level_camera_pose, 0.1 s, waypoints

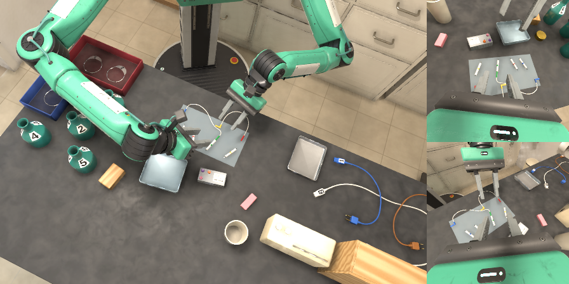R 18 813 336, 69 64 33, 58 -22 -78, 40. L 104 866 414, -48 73 -49, -74 -4 68, 40. Camera 962, 6 93 37, 100 -7 0
R504703334569564533558478422040 L526716354452573451426496568040

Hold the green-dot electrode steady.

R509714336552575540570489429040 L523722352456576451424498565040
